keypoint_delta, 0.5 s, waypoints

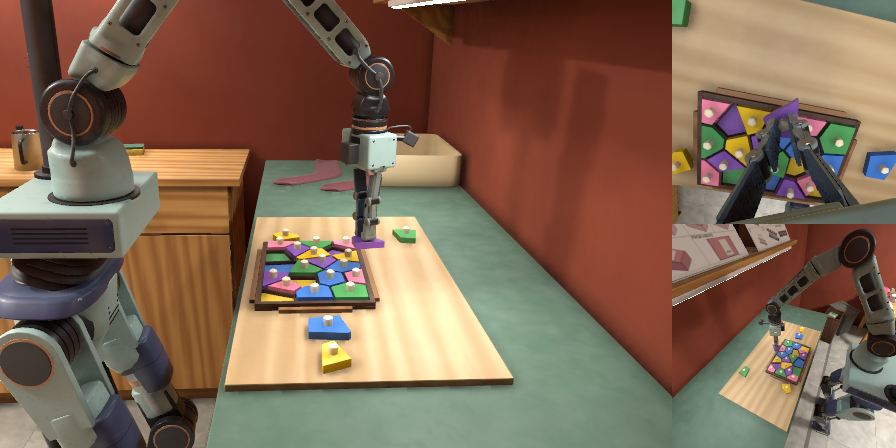R 63 365 1050, 0 100 0, 50 0 -86, 14. Base. Camera 477, 1 32 95, 100 -2 0

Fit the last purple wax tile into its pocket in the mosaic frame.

R451523583495500492502500509 B500500500
